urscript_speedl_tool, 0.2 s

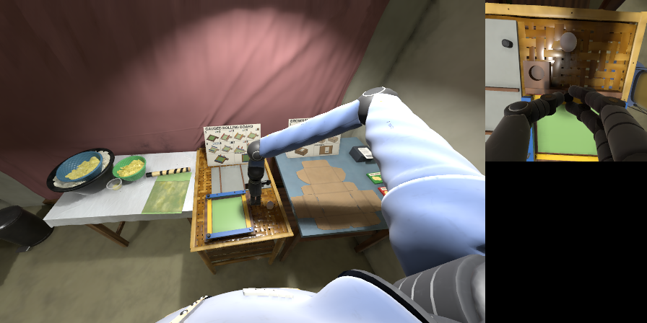R 60 820 492, 0 100 1, 14 1 -99, 3, tips 0 -15 176, 15 13 178, -15 9 177. Base. Camera 934, 0 72 70, 100 0 0

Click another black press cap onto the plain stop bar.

speedl(in_tool([-0.065, 0.223, 0.000, 0.00, 0.00, 0.00]), a=5)
rq_move(255)
set_thumb([0.000, 0.000, 0.000])
set_index([0.000, 0.000, 0.000])
set_middle([0.000, 0.000, 0.000])
set_base([0.000, 0.000, 0.00])
